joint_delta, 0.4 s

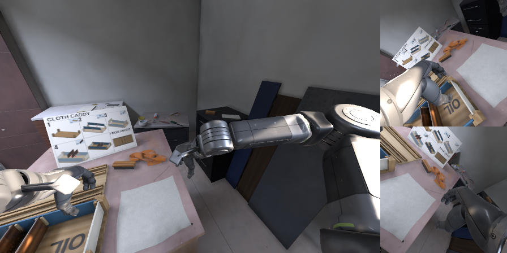R joints 125 54 -109 130 71 -65 69, 424 -156 194, 8 2 -100, 97 23 8, 54, tips 15 12 124, 24 81 125, 6 81 125, -10 40 66, -21 39 60. L joints 71 44 -45 131 59 -101 53, 420 147 204, 9 -2 -100, -97 24 -9, 54, tips 15 -12 124, 24 -81 125, 6 -81 125, -10 -40 66, -21 -39 60. Torso joints 299. Base. Head -23 24. Camera 96 -38 541, 82 -35 -44, -39 -92 1

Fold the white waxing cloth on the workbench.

R500497500500500499502499t500500500i500500500m500500500r500500500l500500500 L498503502501501502499501t500500500i500500500m500500500r500500500l500500500 B502481497
